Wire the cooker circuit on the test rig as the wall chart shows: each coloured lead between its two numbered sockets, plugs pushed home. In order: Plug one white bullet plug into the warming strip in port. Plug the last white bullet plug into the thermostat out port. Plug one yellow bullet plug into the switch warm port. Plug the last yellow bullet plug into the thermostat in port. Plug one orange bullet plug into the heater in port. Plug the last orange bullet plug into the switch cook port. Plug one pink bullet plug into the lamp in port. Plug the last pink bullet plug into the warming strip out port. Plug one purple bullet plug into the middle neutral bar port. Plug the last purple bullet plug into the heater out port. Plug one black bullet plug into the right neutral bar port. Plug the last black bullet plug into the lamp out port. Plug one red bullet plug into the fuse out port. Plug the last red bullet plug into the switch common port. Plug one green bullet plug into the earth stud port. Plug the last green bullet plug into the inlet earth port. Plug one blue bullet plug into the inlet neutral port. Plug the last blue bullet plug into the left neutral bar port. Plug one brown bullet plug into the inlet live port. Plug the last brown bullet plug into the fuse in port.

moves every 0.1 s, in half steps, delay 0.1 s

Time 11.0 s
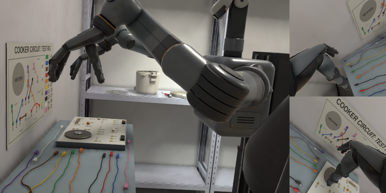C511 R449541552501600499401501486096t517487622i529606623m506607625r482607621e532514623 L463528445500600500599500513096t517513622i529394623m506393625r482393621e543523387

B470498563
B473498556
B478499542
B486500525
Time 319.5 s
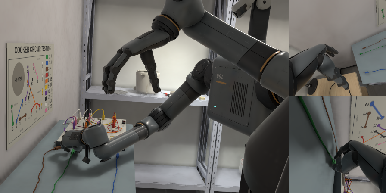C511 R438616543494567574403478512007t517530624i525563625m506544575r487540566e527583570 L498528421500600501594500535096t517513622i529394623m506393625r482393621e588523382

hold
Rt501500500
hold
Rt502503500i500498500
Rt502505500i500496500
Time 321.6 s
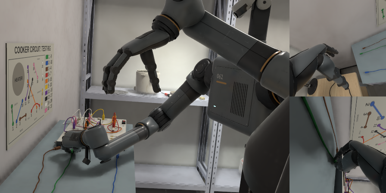C511 R438616543494567574403478512000t514539622i524557624m506544566r487541558e527584570 L498528421500600501594500535096t517513622i529394623m506393625r482393621e588523382

R501440506480488499500t508517494i499480491m500501498
R506442511461480495500t508515494i499483492r500501499
R511448519453476492500t507518493i498480491r500501499
R511454521450476489500t507520492i498478490
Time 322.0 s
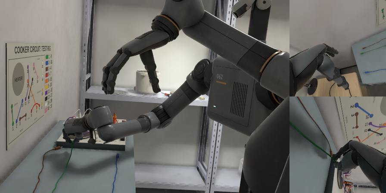C511 R438604544488580558402482505000t515538623i524557624m506545563r486542556e529582578 L498528420500600501594500535096t517513622i529394623m506393625r482393621e588523382

R511462525451476482500
R514468528453478478500
R521474534456478474500e523494537
R525476539457476469500
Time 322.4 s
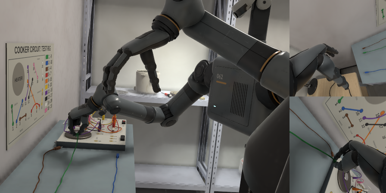C511 R441597549494597524400496492000t515538623i524557624m506545563r486543556e537583588 L498528421500600501594500535096t517513622i529394623m506393625r482393621e588523382

R531478546458476469500
R538482553458474471500
R544490559456472476500
R546498558453472480500
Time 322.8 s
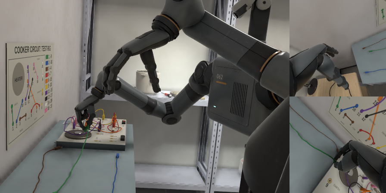C511 R449593558513599495405511471000t515538623i524557624m506545563r486543556e541581595 L498528421500600501594500535096t517513622i529394623m506393625r482393621e588523382

R540514553451472480500
R530528544453474480500
R518538526468482484500
R505540509485492490500
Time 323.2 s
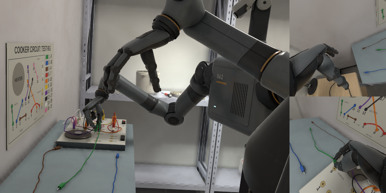C511 R457596568530589466414509450000t515538623i524557624m506545563r486543556e546582597 L498527421500600501594500535096t517513622i529394623m506393625r482393621e588523382

R502528502495498495500
Rt507518493i498481491
R502502500t507511497i499488495
Rt507508498i499490496
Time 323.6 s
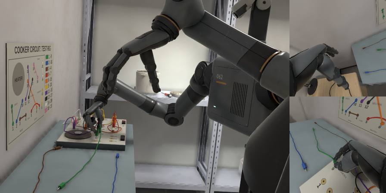C511 R458601568533587464416510447000t515538623i524557625m506545563r486543556e546583596 L498528420500600501594500535096t517513622i529394623m506393625r482393621e588523382

hold
Rt504510497i499490496
Rt502511496
hold
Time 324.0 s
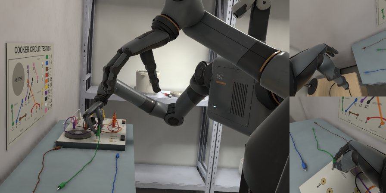C511 R458601568533587464416510447000t519536624i524557625m506545563r486543556e546583596 L498528421500600501594500535096t517513622i529394623m506393625r482393621e588523382

hold
R498504502496500503500
R499510504494500503500
R501512504496500503500
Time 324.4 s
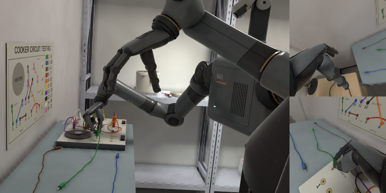C511 R458601569533587463416509447000t518536623i524557625m506545563r486543556e546583596 L498528421500600501594500535096t517513622i529394623m506393625r482393621e588523382

R500510502
R500510500
R500510498
hold
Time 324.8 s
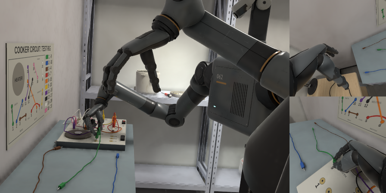C511 R458604569532587461415507447000t518536623i524557625m506545563r486543556e547584596 L498528421500600501594500535096t517513622i529394623m506393625r482393621e588523382

R500502500
Rt502510497
hold
hold
